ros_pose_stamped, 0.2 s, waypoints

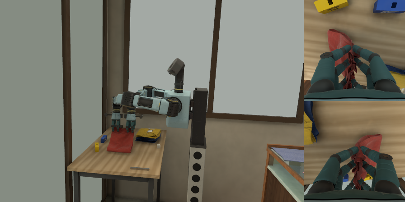R 399 -3 937, 0 4 -100, -3 100 4, 1, tips 18 3 129, 19 19 130, -19 18 129, -19 1 129. L 513 8 937, 0 4 -100, 17 -98 -4, 0, tips 18 1 131, 19 -14 131, -19 -13 131, -19 4 132. Base. Camera -72 1660 1450, 18 -97 -16, -98 -19 4
right_pose: {position: {x: 0.3986, y: -0.0032, z: 0.9366}, orientation: {x: 0.016, y: -1.000, z: -0.018, w: 0.001}}
right_gripper: {position: 0.0005}
right_thumb: {thumb_x: 0.0183, thumb_y: 0.0025, thumb_z: 0.1290}
right_index: {index_x: 0.0186, index_y: 0.0192, index_z: 0.1296}
right_middle: {middle_x: -0.0186, middle_y: 0.0184, middle_z: 0.1294}
right_ring: {ring_x: -0.0186, ring_y: 0.0006, ring_z: 0.1293}
left_pose: {position: {x: 0.5134, y: 0.0079, z: 0.9369}, orientation: {x: -0.996, y: -0.086, z: 0.000, w: 0.019}}
left_gripper: {position: 0.0000}
left_thumb: {thumb_x: 0.0183, thumb_y: 0.0014, thumb_z: 0.1307}
left_index: {index_x: 0.0186, index_y: -0.0142, index_z: 0.1310}
left_middle: {middle_x: -0.0186, middle_y: -0.0132, middle_z: 0.1307}
left_ring: {ring_x: -0.0186, ring_y: 0.0041, ring_z: 0.1316}
base: {forward: 0.0000, left: 0.0000, turn_left: 0.000}

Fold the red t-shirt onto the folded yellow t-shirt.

right_pose: {position: {x: 0.3987, y: -0.0035, z: 0.9416}, orientation: {x: 0.016, y: -1.000, z: -0.017, w: 0.001}}
right_gripper: {position: 0.0000}
right_thumb: {thumb_x: 0.0183, thumb_y: 0.0233, thumb_z: 0.1139}
right_index: {index_x: 0.0186, index_y: -0.0147, index_z: 0.1107}
right_middle: {middle_x: -0.0186, middle_y: -0.0147, middle_z: 0.1111}
right_ring: {ring_x: -0.0186, ring_y: 0.0313, ring_z: 0.1040}
left_pose: {position: {x: 0.5137, y: 0.0074, z: 0.9418}, orientation: {x: -0.996, y: -0.086, z: 0.000, w: 0.019}}
left_thumb: {thumb_x: 0.0183, thumb_y: -0.0234, thumb_z: 0.1138}
left_index: {index_x: 0.0186, index_y: 0.0236, index_z: 0.1061}
left_middle: {middle_x: -0.0186, middle_y: 0.0231, middle_z: 0.1062}
left_ring: {ring_x: -0.0186, ring_y: -0.0318, ring_z: 0.1026}
base: {forward: 0.0001, left: -0.0001, turn_left: 0.000}
